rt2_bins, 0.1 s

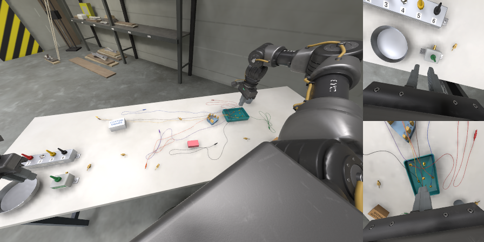R 417 -667 112, -1 0 -100, 91 -41 0, 0. L 530 356 142, 0 0 -100, -31 -95 0, 22. Base. Head -32 48. Camera 117 -41 599, 57 -36 -74, -53 -85 0

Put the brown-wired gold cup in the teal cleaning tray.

0 128 126 122 128 128 128 255 128 128 128 128 128 128 203 128 128 128 128 128
